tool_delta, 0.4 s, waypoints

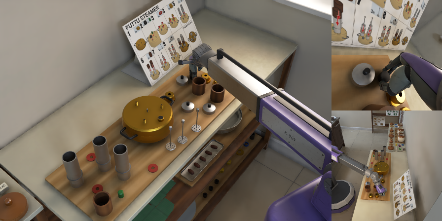R 118 1117 1343, 0 100 0, -7 0 100, 27, tips 15 26 122, 24 68 123, 6 67 123, -8 30 73, -17 30 64. Base. Camera 1148, -1 71 70, 100 1 0

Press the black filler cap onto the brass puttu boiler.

R505492462500500500485t502514496i499492499m500492498r500498494l501500496 B500500500
